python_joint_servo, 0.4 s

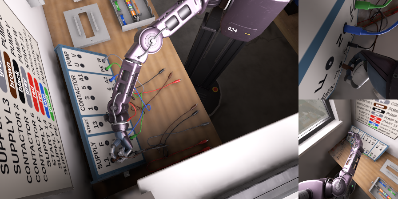R joints 82 36 -124 39 40 26 -51, 744 -303 175, 99 -13 -2, 10 82 -56, 0, tips 12 32 88, 15 51 92, 6 36 55, -8 33 50, -18 33 45. Torso joints 746. Base. Camera 750 -202 958, -33 -7 -94, -32 95 4
arm.servo_j([1.436, 0.626, -2.165, 0.685, 0.699, 0.448, -0.889])
arm.gripper.move(0.000)
arm.move_thumb(0.012, 0.032, 0.088)
arm.move_index(0.015, 0.051, 0.092)
arm.move_middle(0.006, 0.036, 0.055)
arm.move_ring(-0.008, 0.033, 0.050)
arm.move_little(-0.018, 0.033, 0.045)
torso.move(0.746)
base.move(0.000, 0.000, 0.000)

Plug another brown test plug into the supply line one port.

arm.servo_j([1.397, 0.575, -2.197, 0.545, 0.684, 0.513, -0.824])
arm.move_thumb(0.019, 0.055, 0.071)
arm.move_index(0.022, 0.023, 0.070)
arm.move_middle(0.006, 0.037, 0.054)
arm.move_ring(-0.008, 0.034, 0.048)
arm.move_little(-0.018, 0.034, 0.044)
base.move(0.000, 0.000, -0.001)
